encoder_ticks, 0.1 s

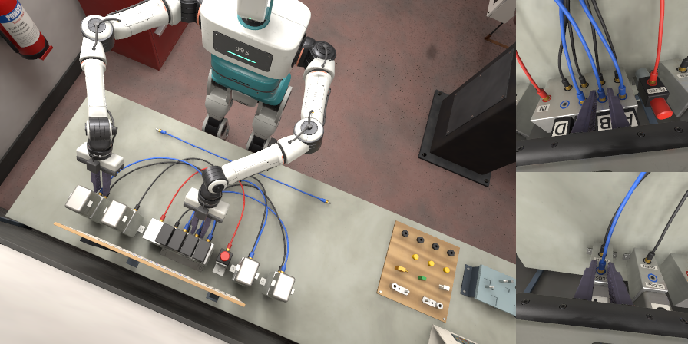R joints 100 35 -106 69 -96 60 -142, 701 -259 110, 49 0 -87, 0 100 0, 22. L joints 98 13 -103 60 -99 64 -131, 704 93 110, 48 -2 -87, 3 100 0, 22. Torso joints 379. Base. Camera 826 212 1241, -33 -1 -94, -37 92 12
3187,2445,845,2835,951,2727,436,22,3163,2201,876,2731,918,2777,563,22,379,0,0,2048

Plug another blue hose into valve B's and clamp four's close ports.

3187,2446,845,2834,951,2727,435,23,3163,2201,876,2731,918,2777,562,24,379,0,0,2048
